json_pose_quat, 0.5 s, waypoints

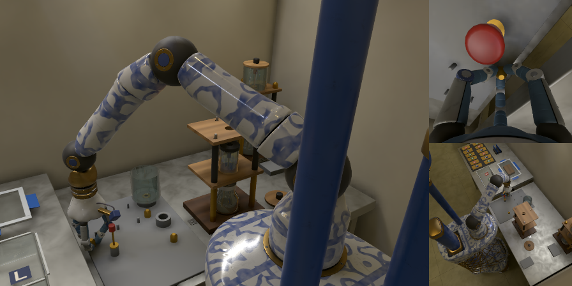R 487 305 25, 0 1 -100, 1 100 1, 13, tips 0 -13 145, 14 7 145, -13 7 145. Base. Camera -299 462 676, 75 -51 -43, -55 -84 3
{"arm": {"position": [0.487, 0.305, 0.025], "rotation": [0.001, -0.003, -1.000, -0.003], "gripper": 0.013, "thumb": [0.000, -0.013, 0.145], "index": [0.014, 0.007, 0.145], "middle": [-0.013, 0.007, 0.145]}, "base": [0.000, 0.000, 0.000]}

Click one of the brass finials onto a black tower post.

{"arm": {"position": [0.486, 0.295, 0.084], "rotation": [0.001, -0.003, -1.000, 0.001], "gripper": 0.000, "thumb": [0.000, 0.006, 0.134], "index": [-0.013, -0.007, 0.126], "middle": [0.014, -0.008, 0.126]}}
